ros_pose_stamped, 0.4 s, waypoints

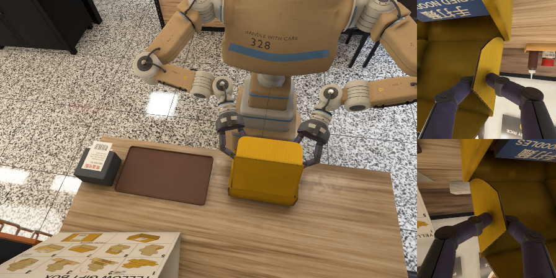R 520 -90 147, 88 32 -35, -30 95 11, 0, tips 0 0 143, 0 14 146. L 518 93 150, 88 -32 -35, 31 95 -10, 0, tips 0 6 144, 0 -7 146. Base. Camera 874 -51 882, -48 -17 -86, -19 98 -8
right_pose: {position: {x: 0.5197, y: -0.0905, z: 0.1466}, orientation: {x: -0.096, y: 0.816, z: 0.132, w: 0.554}}
right_gripper: {position: 0.0000}
right_thumb: {thumb_x: 0.0000, thumb_y: -0.0001, thumb_z: 0.1426}
right_index: {index_x: 0.0000, index_y: 0.0137, index_z: 0.1461}
left_pose: {position: {x: 0.5185, y: 0.0935, z: 0.1499}, orientation: {x: 0.099, y: 0.815, z: -0.131, w: 0.556}}
left_gripper: {position: 0.0000}
left_thumb: {thumb_x: 0.0000, thumb_y: 0.0064, thumb_z: 0.1439}
left_index: {index_x: 0.0000, index_y: -0.0068, index_z: 0.1465}
base: {forward: 0.0000, left: 0.0000, turn_left: 0.000}

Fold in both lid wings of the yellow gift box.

right_pose: {position: {x: 0.5003, y: -0.0883, z: 0.1121}, orientation: {x: -0.122, y: 0.826, z: 0.119, w: 0.537}}
right_thumb: {thumb_x: 0.0000, thumb_y: 0.0139, thumb_z: 0.1347}
right_index: {index_x: 0.0000, index_y: -0.0140, index_z: 0.1301}
left_pose: {position: {x: 0.5007, y: 0.0929, z: 0.1133}, orientation: {x: 0.123, y: 0.824, z: -0.121, w: 0.540}}
left_thumb: {thumb_x: 0.0000, thumb_y: -0.0098, thumb_z: 0.1358}
left_index: {index_x: 0.0000, index_y: 0.0225, index_z: 0.1272}
base: {forward: -0.0002, left: -0.0002, turn_left: 0.000}
